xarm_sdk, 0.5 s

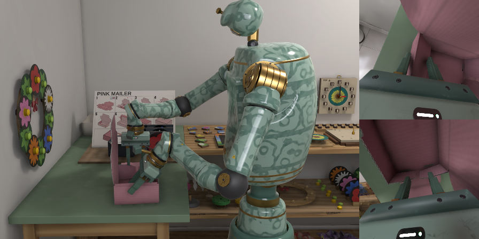R 492 -93 76, 2 1 -100, 99 11 2, 45. L 484 120 58, 65 -5 -76, 11 -98 15, 42. Base. Camera 315 1429 600, 0 -97 -22, -100 0 -1
right.set_servo_cartesian([491.8, -93.3, 75.5, 178.7, -0.4, 96.2])
right.set_gripper_position(345)
left.set_servo_cartesian([483.5, 119.7, 58.1, 168.7, -39.2, 13.3])
left.set_gripper_position(322)
base.move(0.0, 0.0, 0.0)

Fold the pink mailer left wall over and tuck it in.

right.set_servo_cartesian([491.5, -94.1, 65.2, 180.0, -0.6, 96.2])
right.set_gripper_position(359)
left.set_servo_cartesian([483.7, 127.1, 37.9, 178.3, -39.2, 7.0])
left.set_gripper_position(159)
base.move(0.1, -0.1, 0.0)
